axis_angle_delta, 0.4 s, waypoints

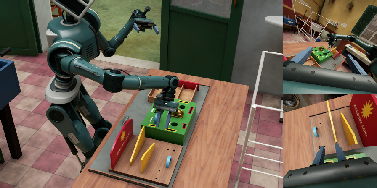R 518 -364 948, -15 -53 -84, -96 27 0, 33. L 411 221 1160, 34 -94 -7, -91 -35 23, 110. Base. Camera 523 -1678 2034, -7 82 -57, 100 8 0

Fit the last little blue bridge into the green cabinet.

right position: 3.6 -13.5 -5.7; rotation: 0.14 0.09 0.99 0.5
left position: 0.0 0.0 0.0
